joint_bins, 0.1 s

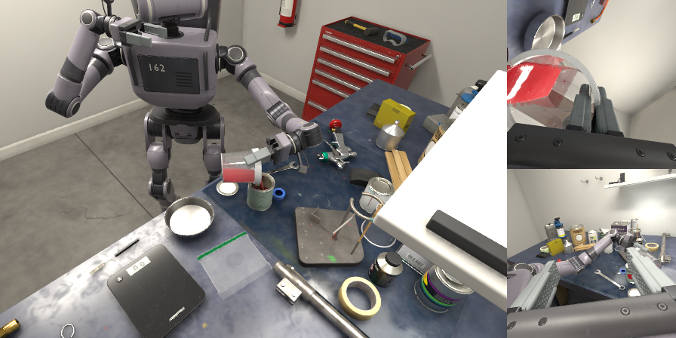R joints 73 17 -22 139 -105 74 31, 270 2 1323, 24 97 -7, 97 -24 5, 94. L joints 53 39 -11 62 -72 82 44, 596 310 1107, 41 -89 -21, 35 -6 93, 9. Torso joints 391. Camera 1216 273 1668, -72 6 -69, 1 100 7

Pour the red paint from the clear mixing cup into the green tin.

128 128 128 128 128 128 128 255 127 127 131 125 132 129 127 1 128
